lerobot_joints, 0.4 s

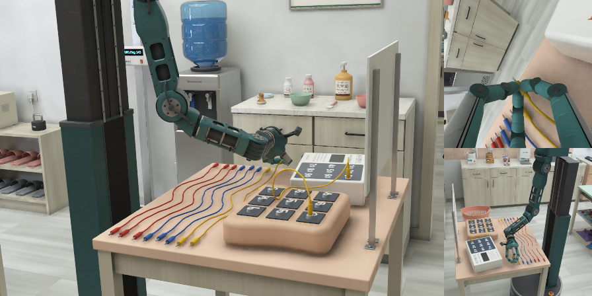R joints -22 3 65 101 -67 65, 354 326 44, 5 77 -64, -4 -64 -77, 5, tips 0 -7 148, 11 6 150, -11 6 150. Torso joints 794. Base. Camera 912 -1449 552, -39 89 -24, 92 39 -4
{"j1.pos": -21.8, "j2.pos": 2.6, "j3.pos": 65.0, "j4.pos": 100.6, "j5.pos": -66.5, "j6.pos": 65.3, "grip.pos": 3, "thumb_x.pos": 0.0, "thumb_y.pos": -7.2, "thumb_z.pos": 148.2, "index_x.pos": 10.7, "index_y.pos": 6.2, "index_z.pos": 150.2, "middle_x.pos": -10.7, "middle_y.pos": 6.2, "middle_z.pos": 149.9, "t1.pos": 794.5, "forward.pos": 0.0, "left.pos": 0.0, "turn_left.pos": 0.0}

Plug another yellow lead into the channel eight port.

{"j1.pos": -21.0, "j2.pos": 2.9, "j3.pos": 72.1, "j4.pos": 90.8, "j5.pos": -68.8, "j6.pos": 76.2, "grip.pos": 0, "thumb_x.pos": 0.0, "thumb_y.pos": -5.2, "thumb_z.pos": 147.2, "index_x.pos": 0.7, "index_y.pos": 0.2, "index_z.pos": 144.2, "middle_x.pos": -0.7, "middle_y.pos": 0.2, "middle_z.pos": 143.9, "t1.pos": 794.5, "forward.pos": 0.0, "left.pos": 0.0, "turn_left.pos": 0.0}
